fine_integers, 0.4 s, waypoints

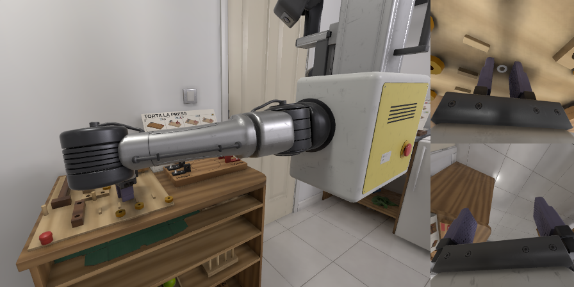R 389 -384 268, 0 0 -100, -82 -57 0, 94. L 441 554 21, 0 0 -100, 96 27 0, 28. Base. Camera -252 589 367, 83 -49 -26, -51 -86 -2
38854,-38447,26836,27825,-14552,-65,9400,44115,55431,2149,-19017,-24955,-9,2785,0,0,0

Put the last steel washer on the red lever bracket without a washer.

38861,-38351,26890,27912,-14433,-13,9400,44115,55431,1949,-19227,-24845,-45,2476,1,-1,0
